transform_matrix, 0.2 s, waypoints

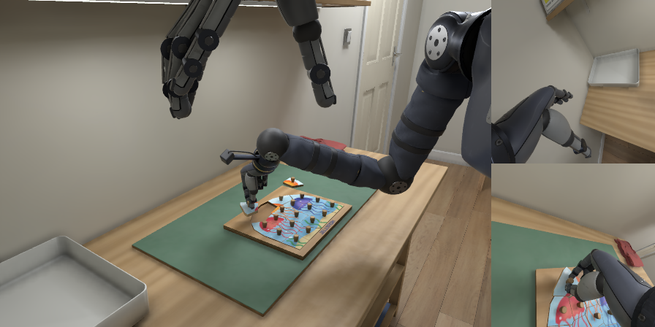R 439 -434 82, 2 0 -100, 19 -98 0, 1, tips 15 35 125, 16 58 126, 7 44 67, -10 41 59, -21 40 54. L 507 138 483, 0 0 -100, -100 0 0, 96, tips 15 12 123, 21 -106 124, 4 -106 125, -13 -107 122, -28 -104 102. Base. Camera 549 435 543, -10 -92 -37, -99 11 -1
right matrix: 0.981 0.194 0.017 0.439 0.194 -0.981 0.000 -0.434 0.017 0.003 -1.000 0.082; gripper: 0.001; thumb: 0.015 0.035 0.125; index: 0.016 0.058 0.126; middle: 0.007 0.044 0.067; ring: -0.010 0.041 0.059; little: -0.021 0.040 0.054
left matrix: 0.000 -1.000 -0.001 0.507 -1.000 0.000 0.000 0.138 0.000 0.001 -1.000 0.483; gripper: 0.096; thumb: 0.015 0.012 0.123; index: 0.021 -0.106 0.124; middle: 0.004 -0.106 0.125; ring: -0.013 -0.107 0.122; little: -0.028 -0.104 0.102
base: 0.000 0.000 0.000

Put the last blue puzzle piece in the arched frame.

right matrix: 0.996 -0.093 0.004 0.422 -0.093 -0.996 -0.001 -0.447 0.004 0.001 -1.000 0.072; gripper: 0.000; thumb: 0.016 0.043 0.122; index: 0.017 0.050 0.123
